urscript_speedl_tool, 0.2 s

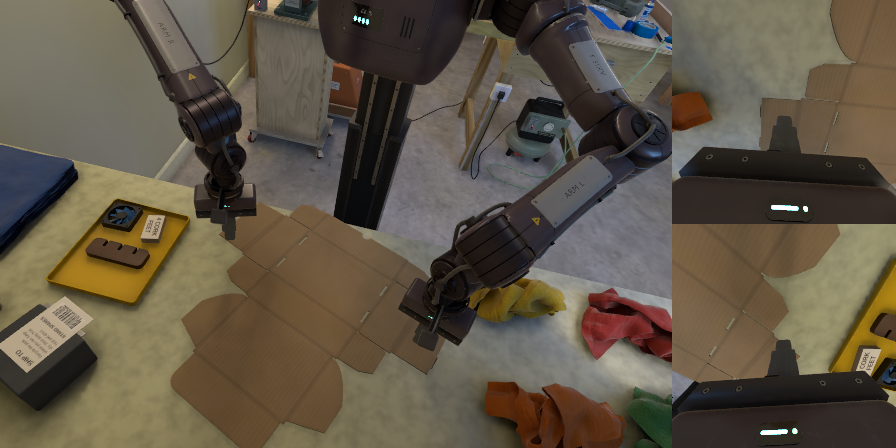R -143 655 543, 0 100 0, -99 0 -17, 0. L 234 653 333, 0 100 1, -84 0 55, 0. Base. Camera 741, 9 74 67, 99 -12 0

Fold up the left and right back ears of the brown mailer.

speedl(in_tool([0.015, 0.047, 0.099, 0.02, -0.03, 2.01]), a=5) # right
rq_move(255) # right
speedl(in_tool([0.138, 0.058, 0.076, 0.02, 0.01, 0.03]), a=5) # left
rq_move(254) # left
set_base([0.000, 0.000, 0.00])
